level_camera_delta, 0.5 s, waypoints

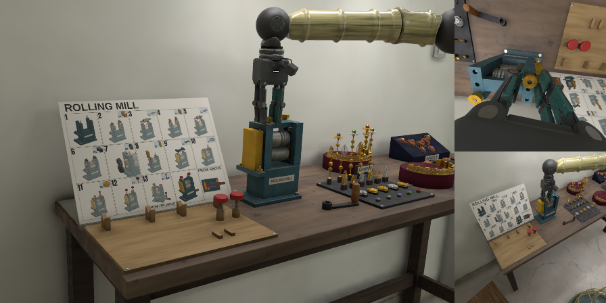R 113 171 1215, 0 100 0, -92 0 -40, 29. Base. Camera 400, 1 22 98, 100 -4 0

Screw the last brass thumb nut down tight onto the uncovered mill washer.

R500500500500479499502 B500500500
